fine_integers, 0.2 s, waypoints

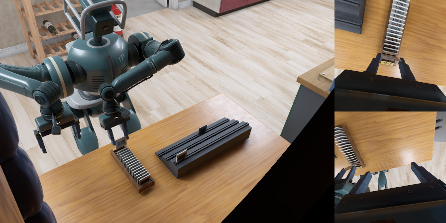R 394 -326 1005, 0 0 -100, 0 -100 0, 110. L 379 -103 876, 34 0 -94, 0 -100 0, 49. Base. Camera 1162 -457 1772, -60 45 -66, 58 82 3
39390,-32594,100549,-31415,6,-8,11000,37908,-10265,87638,30913,80,5418,4905,0,0,0

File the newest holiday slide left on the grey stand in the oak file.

39396,-32563,100535,-31414,7,-6,11000,37778,-10354,84934,30964,196,5592,4417,-18,17,0
